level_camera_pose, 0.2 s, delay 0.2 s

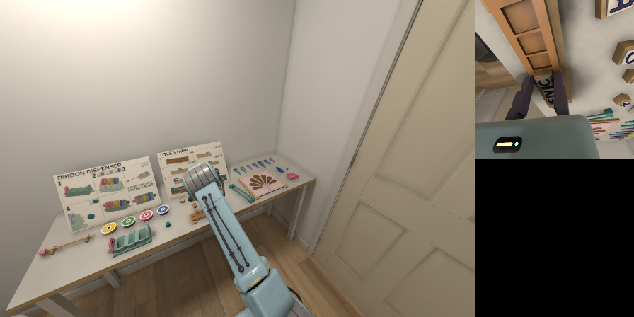R -165 695 648, 0 100 0, -46 0 89, 34. Camera 730, 0 50 86, 100 0 0
R459674412500600500454500589034

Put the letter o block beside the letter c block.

R458669413500600500449500586034
